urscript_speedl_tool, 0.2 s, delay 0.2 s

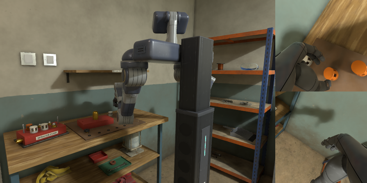R 532 285 1444, 0 100 0, -67 0 74, 96, tips 15 -12 123, 21 106 124, 4 106 125, -13 107 122, -28 104 102. L -143 328 1278, 0 100 0, 20 0 -98, 46, tips 15 -17 125, 24 -77 125, 6 -78 126, -10 -40 66, -21 -39 60. Base. Camera 398, 0 13 99, 100 0 0

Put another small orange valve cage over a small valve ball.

speedl(in_tool([0.000, 0.000, 0.000, 0.00, 0.00, 0.00]), a=5) # right
rq_move(0) # right
set_thumb([0.000, 0.000, 0.000]) # right
set_index([0.000, 0.000, 0.000]) # right
set_middle([0.000, 0.000, 0.000]) # right
set_ring([0.000, 0.000, 0.000]) # right
set_little([0.000, 0.000, 0.000]) # right
speedl(in_tool([0.001, 0.001, 0.037, -0.01, 0.00, 0.08]), a=5) # left
rq_move(179) # left
set_thumb([0.000, -0.020, 0.000]) # left
set_index([0.000, 0.022, 0.000]) # left
set_middle([0.000, 0.021, 0.001]) # left
set_ring([0.000, 0.000, 0.000]) # left
set_little([0.000, 0.000, 0.000]) # left
set_base([0.000, 0.000, 0.00])
